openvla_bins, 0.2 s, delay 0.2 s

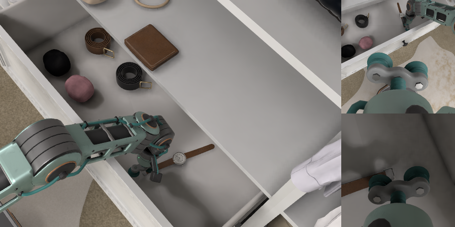R -81 158 1166, -25 58 78, -88 21 -44, 40. L -438 -243 742, 61 46 64, -3 83 -56, 40. Camera 1134, 10 -47 -88

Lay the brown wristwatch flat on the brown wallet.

140 123 136 137 137 124 255 128 128 128 128 128 128 255
